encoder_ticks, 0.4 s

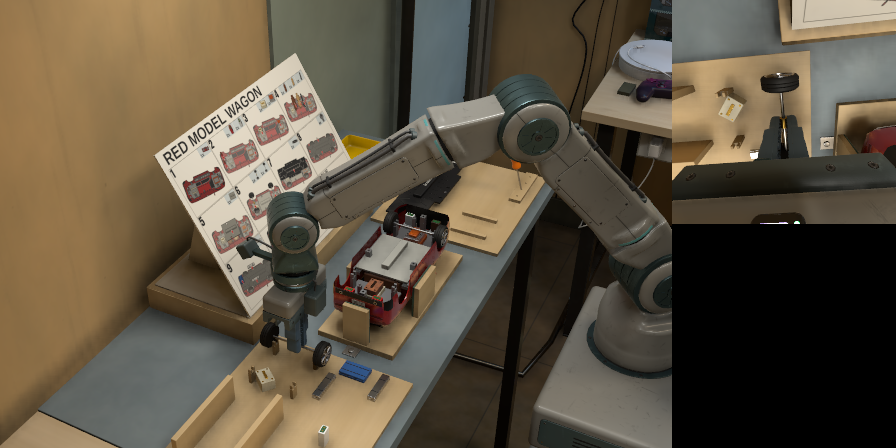R joints -40 34 -4 85 2 60 35, 516 346 51, 2 0 -100, 1 -100 0, 7. Torso joints 369. Camera -48 1219 983, 40 -72 -57, -88 -48 -2
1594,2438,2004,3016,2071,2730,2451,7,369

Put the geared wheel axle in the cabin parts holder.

1595,2445,2006,3024,2073,2717,2450,0,369
